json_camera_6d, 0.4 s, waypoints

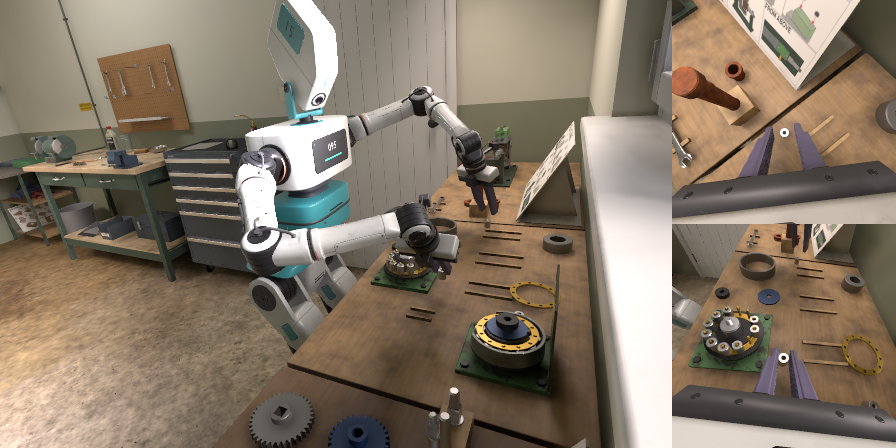R 262 109 978, 43 44 79, 85 10 -52, 19. L 508 -51 1323, 42 75 51, 52 26 -81, 38. Base. Camera 1363, -12 -92 -36
{"right": {"position": [0.262, 0.109, 0.978], "rotation": [0.309, -0.893, 0.327, 0.848, 0.102, -0.521], "gripper": 0.019}, "left": {"position": [0.508, -0.051, 1.323], "rotation": [0.743, -0.607, 0.280, 0.520, 0.262, -0.813], "gripper": 0.038}, "base": [0.000, 0.000, 0.000]}

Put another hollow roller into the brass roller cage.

{"right": {"position": [0.216, 0.049, 1.020], "rotation": [0.546, -0.833, 0.092, 0.530, 0.258, -0.808], "gripper": 0.000}, "left": {"position": [0.508, -0.051, 1.323], "rotation": [0.743, -0.608, 0.280, 0.520, 0.262, -0.813], "gripper": 0.038}, "base": [0.000, 0.000, 0.000]}
